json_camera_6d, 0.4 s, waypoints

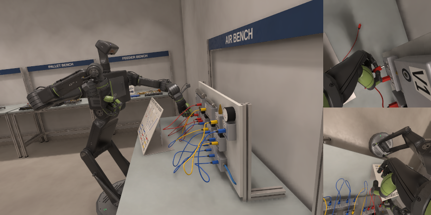R -207 21 940, 80 59 12, -54 61 59, 15, tips 17 26 107, 17 68 108, 6 44 74, -10 40 66, -21 39 60. L 211 60 1274, 59 73 -34, -4 -39 -92, 3, tips 18 -34 106, 19 -58 108, 6 -45 65, -10 -43 58, -22 -41 53. Base. Camera 554, -11 -96 -25
{"right": {"position": [-0.207, 0.021, 0.940], "rotation": [-0.271, 0.532, -0.802, -0.538, 0.607, 0.585], "gripper": 0.015, "thumb": [0.017, 0.026, 0.107], "index": [0.017, 0.068, 0.108], "middle": [0.006, 0.044, 0.074], "ring": [-0.010, 0.040, 0.066], "little": [-0.021, 0.039, 0.060]}, "left": {"position": [0.211, 0.060, 1.274], "rotation": [0.804, -0.559, 0.201, -0.041, -0.389, -0.920], "gripper": 0.003, "thumb": [0.018, -0.034, 0.106], "index": [0.019, -0.058, 0.108], "middle": [0.006, -0.045, 0.065], "ring": [-0.010, -0.043, 0.058], "little": [-0.022, -0.041, 0.053]}, "base": [0.000, 0.000, 0.000]}

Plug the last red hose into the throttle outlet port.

{"right": {"position": [-0.207, 0.021, 0.940], "rotation": [-0.272, 0.531, -0.803, -0.538, 0.608, 0.584], "gripper": 0.015, "thumb": [0.017, 0.026, 0.107], "index": [0.017, 0.068, 0.108], "middle": [0.006, 0.044, 0.075], "ring": [-0.010, 0.040, 0.066], "little": [-0.021, 0.039, 0.060]}, "left": {"position": [0.218, 0.059, 1.274], "rotation": [0.804, -0.559, 0.200, -0.041, -0.389, -0.920], "gripper": 0.000, "thumb": [0.018, -0.036, 0.104], "index": [0.019, -0.054, 0.106], "middle": [0.006, -0.045, 0.064], "ring": [-0.010, -0.043, 0.057], "little": [-0.022, -0.041, 0.053]}, "base": [0.000, 0.000, 0.000]}
